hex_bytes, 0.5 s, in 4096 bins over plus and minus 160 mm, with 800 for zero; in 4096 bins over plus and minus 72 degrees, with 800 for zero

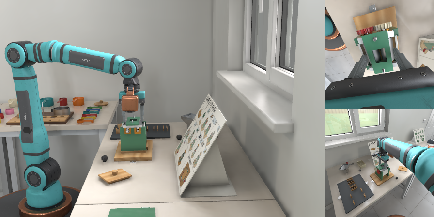R -140 440 1606, 0 100 0, 100 0 2, 68. Camera 586, 0 24 97, 100 2 0

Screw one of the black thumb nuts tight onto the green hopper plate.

950A0572382A7FE60473B
